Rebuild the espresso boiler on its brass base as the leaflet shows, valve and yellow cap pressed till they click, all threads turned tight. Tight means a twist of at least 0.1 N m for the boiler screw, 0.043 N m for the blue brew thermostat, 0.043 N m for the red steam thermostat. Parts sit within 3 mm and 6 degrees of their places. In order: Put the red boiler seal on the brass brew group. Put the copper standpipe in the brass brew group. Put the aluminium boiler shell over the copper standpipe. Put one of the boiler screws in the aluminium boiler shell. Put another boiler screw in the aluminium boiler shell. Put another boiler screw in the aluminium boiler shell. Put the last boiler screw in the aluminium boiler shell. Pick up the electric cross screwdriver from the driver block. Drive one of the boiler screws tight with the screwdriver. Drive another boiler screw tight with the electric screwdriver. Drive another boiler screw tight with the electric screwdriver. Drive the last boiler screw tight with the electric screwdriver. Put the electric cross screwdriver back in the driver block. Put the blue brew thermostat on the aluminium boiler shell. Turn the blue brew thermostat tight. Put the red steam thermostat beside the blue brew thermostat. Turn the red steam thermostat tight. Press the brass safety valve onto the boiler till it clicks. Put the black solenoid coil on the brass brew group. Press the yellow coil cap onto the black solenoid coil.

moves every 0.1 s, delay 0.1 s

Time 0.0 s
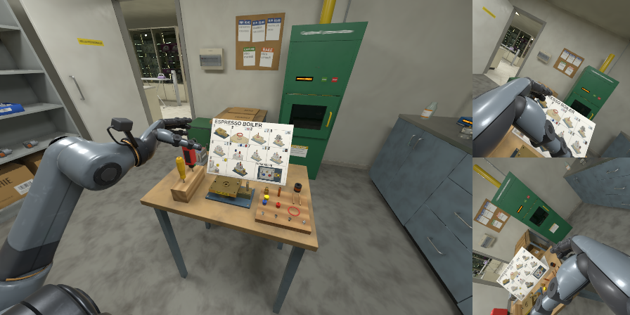C532 R595543282428516567568534565096t517487622i529606624m506607625r482607621e605610202 L468546352585527546542521412096t517513622i529394624m506393625r482393621e394605267 E526531

hold
R500498500 L500498500
R500492500e500492500 L500492500e500492500
R500485500e499485500 L500485500e500485499
R500479500e500479500 L500479499e500479500
R500474499e504475501 L500474499e499476504
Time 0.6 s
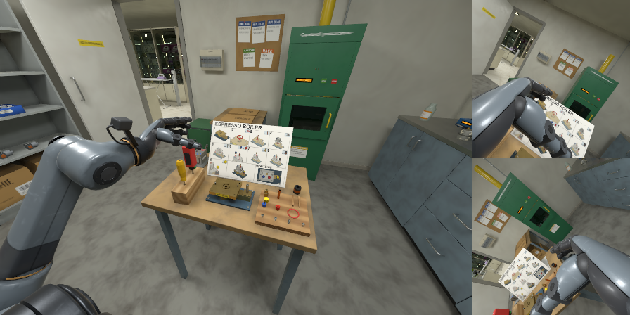C532 R595543282428516567568534565096t517487622i529606624m506607625r482607621e605611202 L468545352585527546542521412096t517513622i529394624m506393625r482393621e393605267 E526531

R500475500e504476501 L500475500e499477504
R500478500e501479501 L500479501e500479502
R500481500e499481500 L500481500e500480499
R500481500e499481499 L500480500e500480499
R500480500e500480500 L500479499e500480500
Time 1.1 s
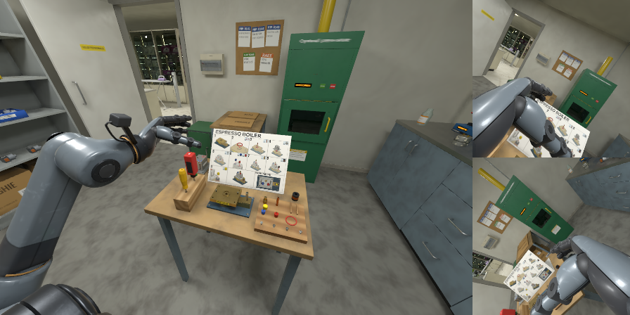C532 R595541281428516567568534565096t517487622i529606624m506607625r482607621e606610202 L468544352585527546542521412096t517513622i529394624m506393625r482393621e393605268 E526531

R500480500e500480500 L500480500e500480500
R500480500e500480500 L500481500e500480499
R500481500e499481500 L500481500e500481499
R500484500e497483499 L500483500e501483497
R500490500e495489497 L500490500e502488494
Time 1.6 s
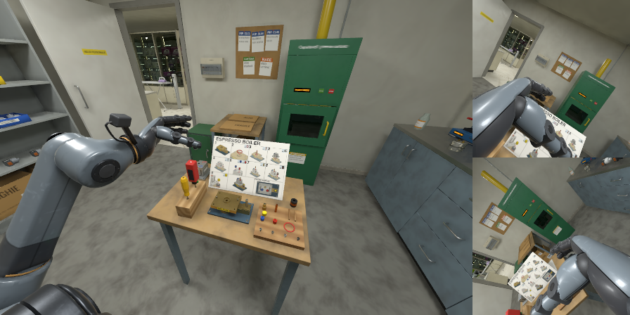C532 R595541282428516567568534565096t517487622i529606624m506607625r482607621e606610202 L468544352585527546542521412096t517513622i529394624m506393625r482393621e393605268 E526531

hold
hold
hold
hold
hold
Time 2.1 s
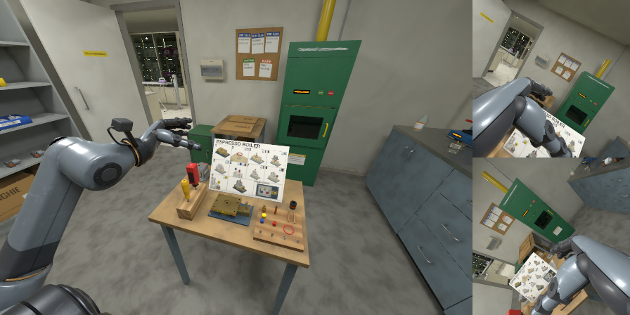C532 R595543282428516567568534565096t517487622i529606624m506607625r482607621e605610201 L468546352585527546542521412096t517513622i529394623m506393625r482393621e393605267 E526531

B500500503
B500500514
B500500530
L498500500 B500500547
R497499502 B500500558
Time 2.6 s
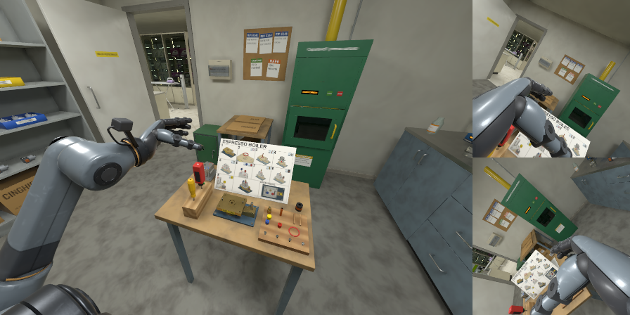C532 R595543282428516567568534565096t517487622i529606624m506607625r482607621e604610200 L468546352585527546542521412096t517513622i529394624m506393625r482393621e394605269 E526531

B500500566
B500500568
B500500568
L500499499 B500500564
B500500555
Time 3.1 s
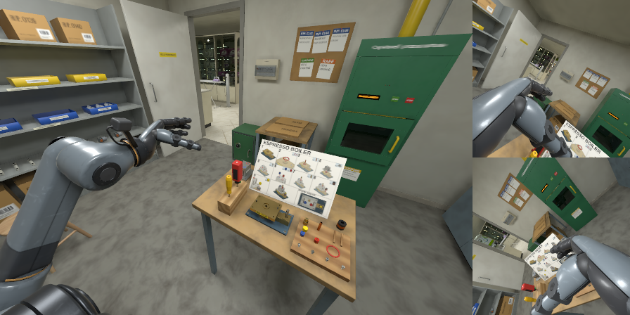C532 R595543282428516567568534565096t517487622i529606624m506607625r482607621e605610199 L468546352585527546542521412096t517513622i529394623m506393625r482393621e395605269 E526531

L500500500 B500500543
R501500499 L501500500 B500500528
B501500512
R502500498 L503499500 B507500501
B519500498
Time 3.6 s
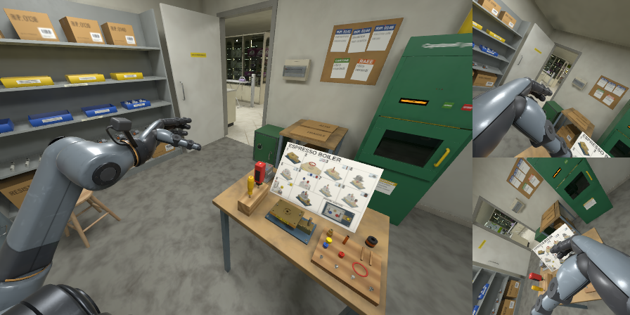C532 R595543282428516567568534565096t517487622i529606623m506607625r482607621e605610202 L468546352585527546542521412096t517513622i529394623m506393625r482393621e394605266 E526531

B533500499
B545500500
B554500500
B558500501
B557500501
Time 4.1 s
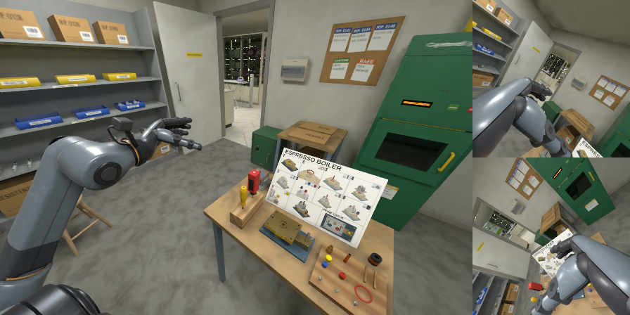C532 R595543281428516567568534565096t517487622i529606623m506607625r482607621e603610198 L468546353585527546542521412096t517513622i529394623m506393625r482393621e392604264 E526531

B553500501
B546500500
B534500500
B520500500
hold
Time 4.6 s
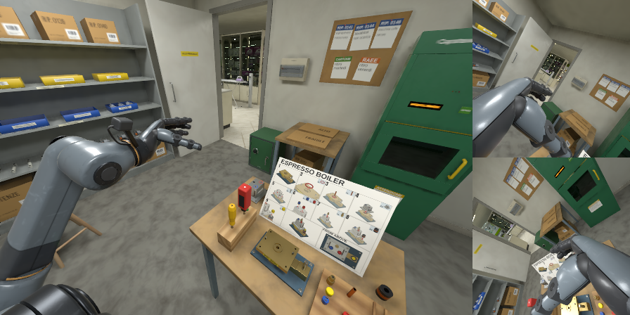C532 R595543281428516567568534565096t517487622i529606623m506607625r482607621e604610199 L468546352585527546542521411096t517513622i529394623m506393625r482393621e392604264 E526531

hold
hold
hold
hold
hold
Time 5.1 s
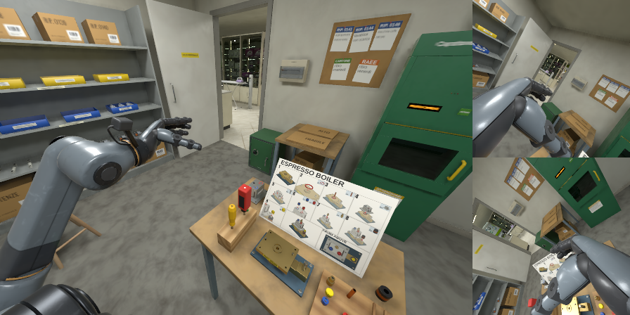C532 R595543281428516567568534565096t517487622i529606623m506607625r482607621e605610202 L468546353585527546542521412096t517513622i529394623m506393625r482393621e394604267 E526531

hold
hold
E496506
E479526
E454555
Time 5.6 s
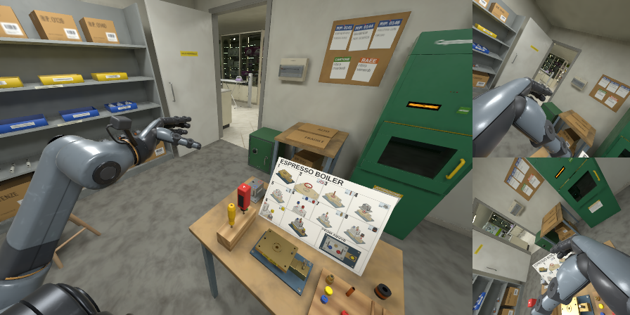C533 R594542283427516567568534566096t517487622i529606623m506607625r482607621e605610203 L467545352584527547543521412096t517513622i529394623m506393625r482393621e393604266 E525532

E434579
E429586
E443569
hold
hold
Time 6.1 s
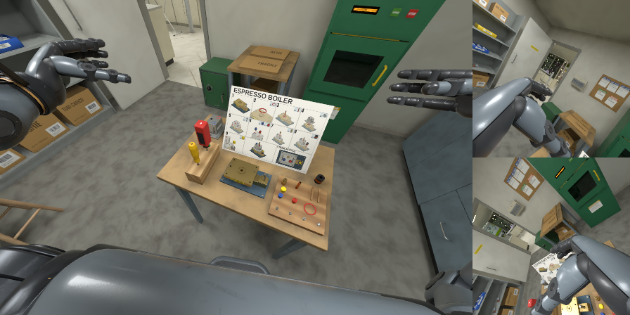C555 R572534313410516541544534583096t517487622i529606623m506607625r482607621e607601240 L429537339565527571568521430096t517513622i529394623m506393625r482393621e386596234 E507554

hold
hold
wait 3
Rm500499500
Rm500488501r501494501
Rm500457489r503467498
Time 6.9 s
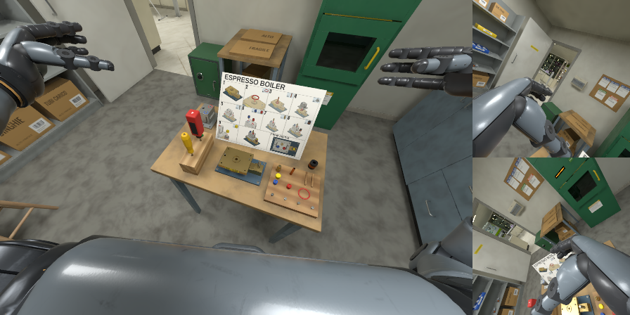C557 R570533316409516538541534585096t517487622i529606623m506606625r482607621e607601244 L426536338563527573570521432096t517513622i529394623m506393625r482393621e386595231 E505556

Ri500499500m500442465r505439475
Rm500455456r504444454
Rm500479465r502469451
Rr500492472
Rm500498493r500498491
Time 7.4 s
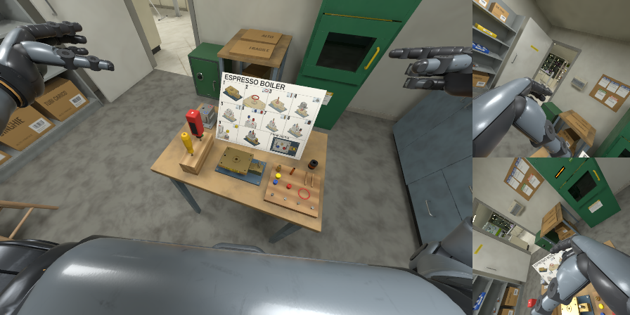C557 R570533316409516538541534585071t517487622i529605624m506545581r487541575e607601244 L426536338563527573570521432096t517513622i529394623m506393625r482393621e386595231 E505556

Rm500499495r500500495
R500500505498502496500t500505501i499490501r500500496
R500499516495505489500t500510502i499485501
R500502523492509482500t500510501i499485497
R499510521488511477500t500512500i499487490
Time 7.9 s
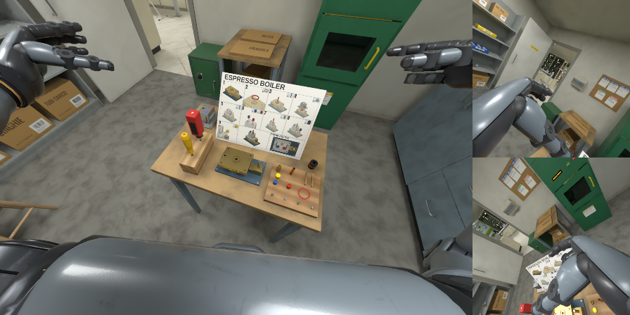C557 R570534320413528541549533581058t517494623i528593625m506544575r487540567e611596245 L426536338563527573570521432096t517513622i529394623m506393625r482393621e386595231 E505556

R498517514486513475500t500511494i499487485
R498521505485513475500t500513488i500495493e523443497
R497523499483513476500t500512485i500496494e523429487
R495523496482513477500t500511496i499494498m500500499r500500499e516418489
R496521496482512479500t500497502i500499498m500500501
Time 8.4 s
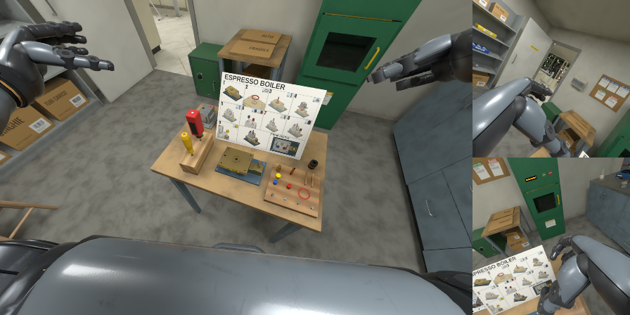C557 R569546325448574542579523557031t517513611i527578611m506544575r487540567e625565244 L426536338563527573570521432096t517513622i529394623m506393625r482393621e386595231 E505556

R498517497484510483500t500500498i500501500
R500516497486509486500t500500495i500502499m500500501
R499516497487508488500i500501499r500500501e492485530
R498515498488506490500e491489529
R497514498489506491500t500500499e491481521
